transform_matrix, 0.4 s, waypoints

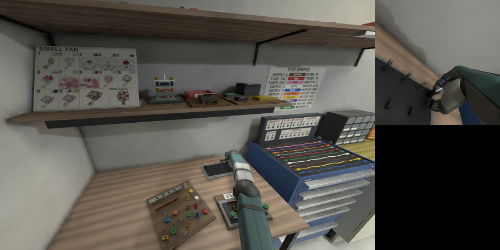R 876 -208 36, 18 -16 -97, 97 -11 20, 26, tips 15 26 124, 21 67 125, 4 67 125. Base. Camera 32 169 736, 92 -4 -39, -4 -100 0
matrix: 0.135 0.974 0.180 0.876 0.981 -0.106 -0.163 -0.208 -0.140 0.199 -0.970 0.036; gripper: 0.026; thumb: 0.015 0.026 0.124; index: 0.021 0.067 0.125; middle: 0.004 0.067 0.125
base: 0.000 0.000 0.000

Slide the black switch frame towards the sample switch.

matrix: 0.132 0.978 0.160 0.869 0.981 -0.106 -0.162 -0.205 -0.141 0.178 -0.974 0.033; thumb: 0.016 0.026 0.124; middle: 0.004 0.067 0.126
